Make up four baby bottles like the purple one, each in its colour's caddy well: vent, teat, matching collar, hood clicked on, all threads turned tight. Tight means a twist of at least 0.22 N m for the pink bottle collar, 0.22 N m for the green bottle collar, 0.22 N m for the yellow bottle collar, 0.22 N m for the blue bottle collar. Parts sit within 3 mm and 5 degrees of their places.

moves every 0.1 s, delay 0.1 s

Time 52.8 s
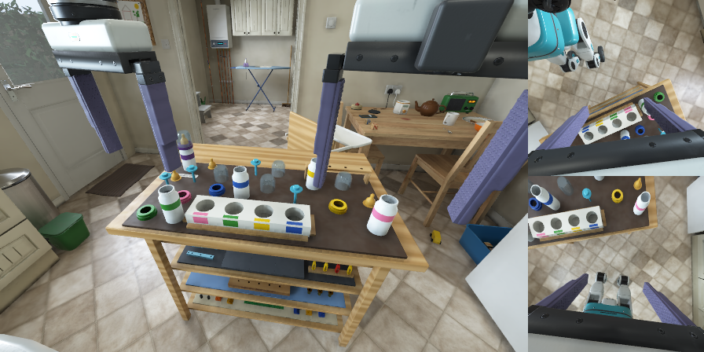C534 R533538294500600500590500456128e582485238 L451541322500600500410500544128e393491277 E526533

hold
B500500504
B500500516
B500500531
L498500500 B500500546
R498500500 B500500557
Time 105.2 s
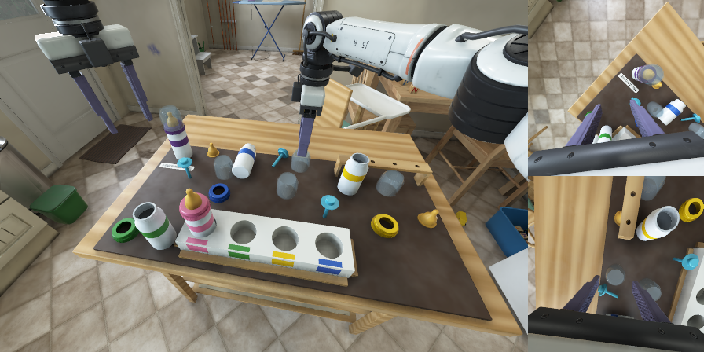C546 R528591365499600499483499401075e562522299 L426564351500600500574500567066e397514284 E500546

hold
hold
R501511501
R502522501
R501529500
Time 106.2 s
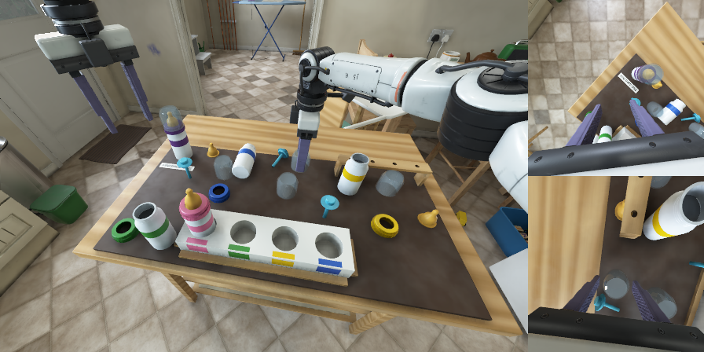C546 R529606365500600500483500401075e564529300 L426564351500600500575500567066e397514284 E500546

hold
hold
hold
hold
hold
R499488500500496500500
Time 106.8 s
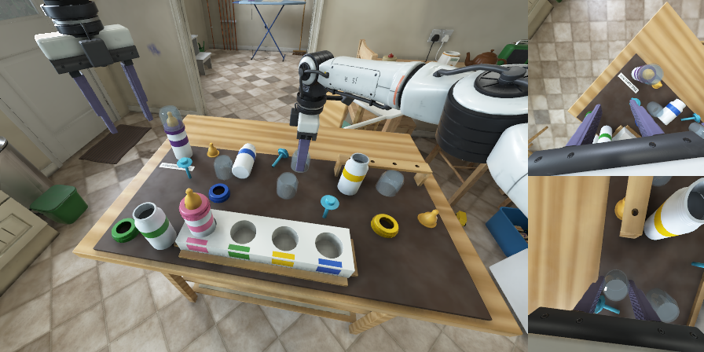C546 R529607365500600500483500401055e564530300 L426564351500600500575500567066e397514284 E500546

R498475499500491500500
R492461492500487500500
R483454484500484500500
R474457475500483499500
R468464469499483499500
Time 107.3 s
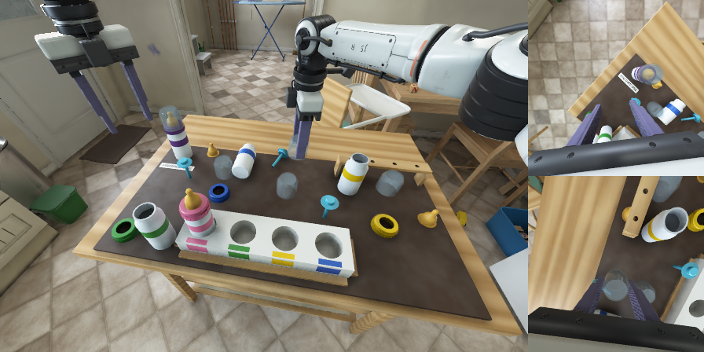C546 R521587359500600501508501400055e565518298 L426564351500600500575500567066e397514284 E500546

R464471465499483500500
R462475463499483500500e494479493
R462477463499483500500e489480493
R461477463499483500500
R461477463499483501500
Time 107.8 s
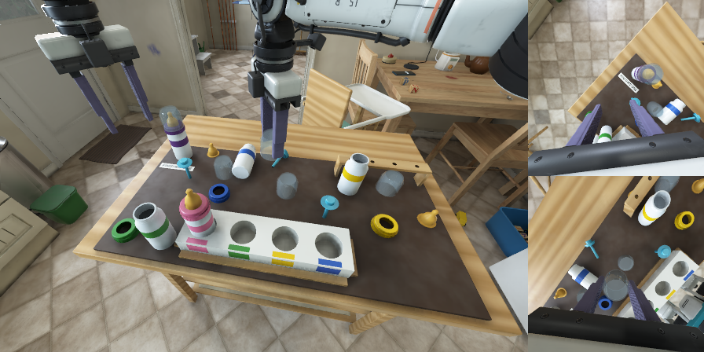C546 R501573340501600501539500408055e560507294 L426564351500600500575500567066e397514284 E500546

R462476463499483501500
R461477463499483500500
R461477463500483500500
R461477464500483500500
R462481464499483500500
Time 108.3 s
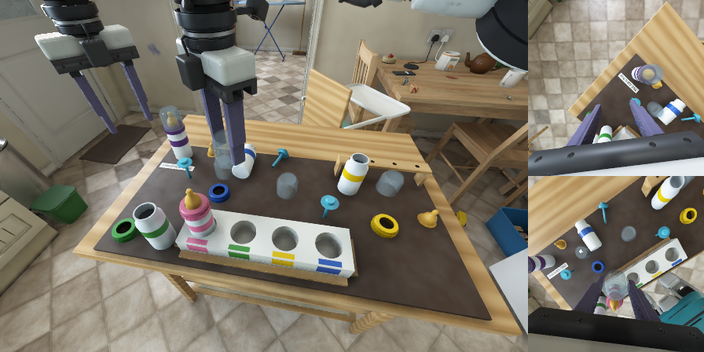C546 R482561322500600501564500423055e551502291 L426564351500600500575500567066e397514284 E500546

R465496467500483500500
R470513472500483501500
R482523483500485501500
R493523493499488501500
R499515498499493500500
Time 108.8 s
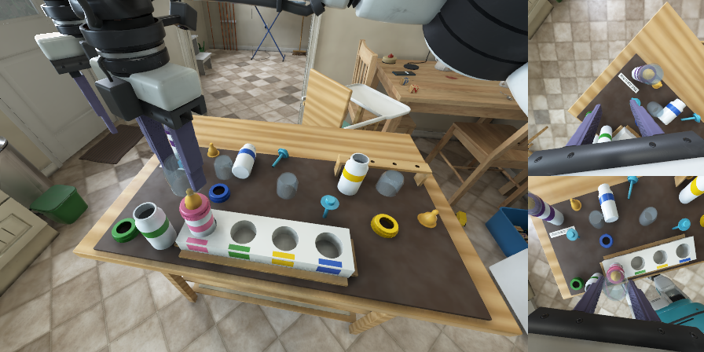C546 R467564308500600501584500446055e540502288 L426564351500600500575500567066e397514284 E500546

R500506500
hold
hold
R500500501
hold
R500501500
